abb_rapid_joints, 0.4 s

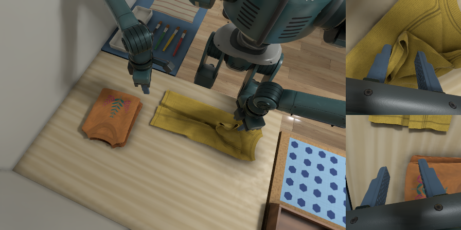R joints 102 74 -109 127 -91 83 -57, 348 -299 142, 0 0 -100, 94 34 0, 44. L joints 93 25 -112 121 -99 71 39, 325 63 69, 0 0 -100, 84 54 0, 37. Torso joints 398. Base. Camera 628 -90 684, -35 -13 -93, -39 92 1
T_ROB_R: MoveAbsJ [102.4,74.4,-108.6,127.3,-91.4,82.8,-57.3], vmax, fine, tool0;
T_ROB_R: g_MoveTo 44.3;
T_ROB_L: MoveAbsJ [93.1,25.1,-112.5,121.0,-98.9,70.7,39.3], vmax, fine, tool0;
T_ROB_L: g_MoveTo 36.5;
Set_torso [397.8];
Set_base [0.0,0.0,0.0];

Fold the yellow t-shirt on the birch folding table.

T_ROB_L: MoveAbsJ [90.9,23.9,-114.0,119.9,-101.2,70.0,40.2], vmax, fine, tool0;
Set_base [-0.2,0.1,0.0];
